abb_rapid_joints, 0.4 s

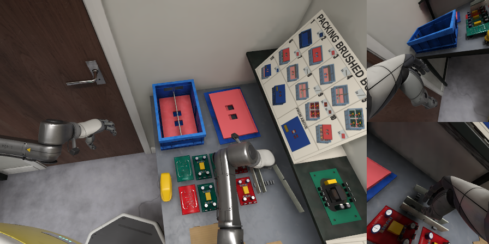R joints 8 33 -12 94 -6 -87 81, 556 -527 865, 3 -6 -100, 40 -91 6, 12, tips 16 36 134, 26 65 135, 7 65 135, -11 44 71. L joints 33 53 -76 127 11 -58 66, 478 122 900, -3 -5 -100, -88 47 0, 81, tips 11 -3 134, 25 -99 135, 7 -100 135, -12 -100 131. Torso joints 854. Base. Camera 187 -297 1766, 47 12 -88, 25 -97 0
T_ROB_R: MoveAbsJ [8.0,32.9,-12.1,93.8,-6.2,-87.1,80.5], vmax, fine, tool0;
T_ROB_R: g_MoveTo 12.4;
T_ROB_R: Set_thumb [16.2,36.2,134.1];
T_ROB_R: Set_index [26.0,64.7,135.0];
T_ROB_R: Set_middle [7.3,64.9,135.4];
T_ROB_R: Set_ring [-10.8,43.9,70.7];
T_ROB_L: MoveAbsJ [32.9,53.4,-75.6,126.8,11.3,-58.2,66.1], vmax, fine, tool0;
T_ROB_L: g_MoveTo 80.5;
T_ROB_L: Set_thumb [10.8,-2.8,133.7];
T_ROB_L: Set_index [24.8,-99.3,135.2];
T_ROB_L: Set_middle [6.8,-99.7,135.0];
T_ROB_L: Set_ring [-11.7,-99.6,131.4];
Set_torso [853.9];
Set_base [0.0,0.0,0.0];

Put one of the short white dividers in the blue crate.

T_ROB_R: MoveAbsJ [7.5,33.3,-11.7,93.0,-6.2,-85.9,80.4], vmax, fine, tool0;
T_ROB_R: g_MoveTo 12.9;
T_ROB_R: Set_thumb [16.6,35.8,134.0];
T_ROB_R: Set_ring [-10.8,44.2,70.3];
T_ROB_L: g_MoveTo 81.0;
T_ROB_L: Set_thumb [10.4,-1.9,133.6];
T_ROB_L: Set_index [24.7,-99.1,135.2];
T_ROB_L: Set_middle [6.7,-99.9,135.0];
T_ROB_L: Set_ring [-11.7,-99.8,131.4];
Set_base [-0.1,-0.1,0.0];
